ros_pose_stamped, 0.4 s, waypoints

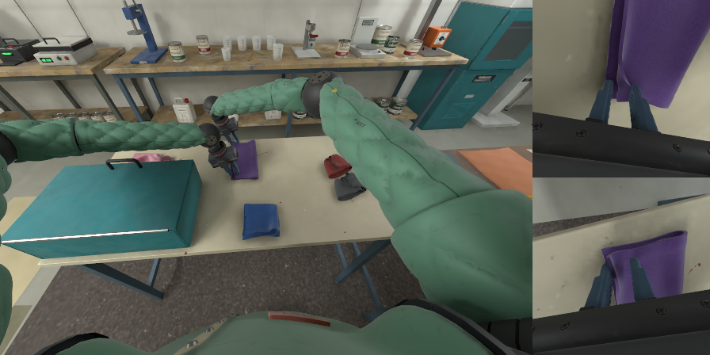R 924 91 29, 1 -32 -95, 3 -95 32, 24. L 713 88 29, 1 -32 -95, 2 -95 32, 23. Base. Head -5 48. Camera 137 -4 627, 66 -6 -75, -9 -100 0
right_pose: {position: {x: 0.9242, y: 0.0910, z: 0.0291}, orientation: {x: 0.987, y: 0.013, z: 0.003, w: 0.160}}
right_gripper: {position: 0.0243}
left_pose: {position: {x: 0.7128, y: 0.0885, z: 0.0294}, orientation: {x: 0.987, y: 0.011, z: 0.003, w: 0.163}}
left_gripper: {position: 0.0235}
base: {forward: 0.0000, left: 0.0000, turn_left: 0.000}
head: {pan: -0.086, tilt: 0.838}

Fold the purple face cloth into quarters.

right_pose: {position: {x: 0.9235, y: 0.1170, z: 0.0277}, orientation: {x: 0.999, y: 0.010, z: 0.001, w: 0.041}}
left_pose: {position: {x: 0.7127, y: 0.1146, z: 0.0285}, orientation: {x: 0.999, y: 0.011, z: 0.000, w: 0.037}}
